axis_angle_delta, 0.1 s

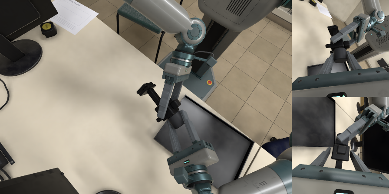R 593 101 158, 66 36 -65, 72 -9 68, 82. L 593 148 159, -60 -66 -45, -71 18 68, 51. Camera 750 116 633, -28 -20 -94, -67 74 4

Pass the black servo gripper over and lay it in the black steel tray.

right position: 0.0 0.1 0.0; rotation: 0.52 -0.38 0.77 0.7; gripper: 4.2
left position: 0.0 0.0 0.1; rotation: -0.98 0.18 0.00 0.5; gripper: 4.1
